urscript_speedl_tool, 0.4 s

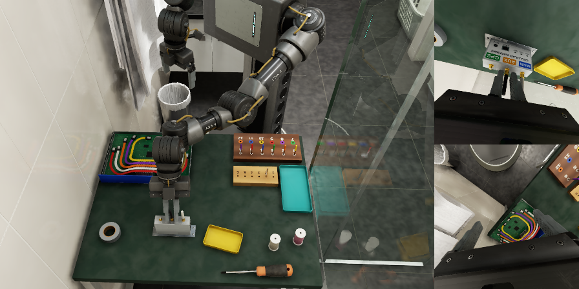R -133 842 987, 0 100 0, 75 0 -66, 110. L -137 986 537, 0 86 -52, 100 1 2, 15. Camera 1077, 0 77 63, 100 0 0

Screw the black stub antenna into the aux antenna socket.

speedl(in_tool([0.000, 0.000, 0.000, 0.00, 0.00, 0.00]), a=5) # right
rq_move(0) # right
speedl(in_tool([0.004, -0.006, 0.002, -0.34, -0.01, -0.55]), a=5) # left
rq_move(220) # left
